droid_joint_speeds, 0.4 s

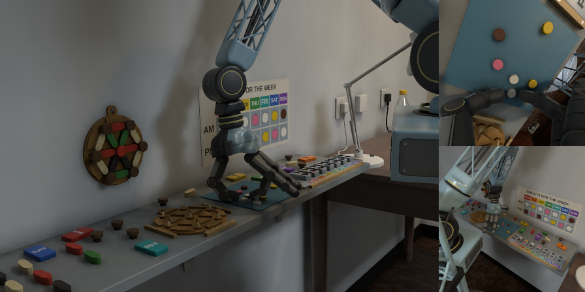R joints 39 44 43 130 -54 37 -139, 499 -22 11, -15 -1 -99, -98 -10 15, 24, tips 0 -25 158, 30 123 159, 0 22 161, -30 125 157. Torso joints 490. Camera 169 947 340, 37 -91 -19, -93 -37 -4

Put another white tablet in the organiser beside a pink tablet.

[0.00, 0.00, 0.00, 0.00, 0.00, 0.00, 0.00, 0.90, 0.000, 0.012, 0.001, 0.000, 0.000, 0.000, 0.000, -0.017, 0.000, 0.000, 0.000, 0.000, 0.000]
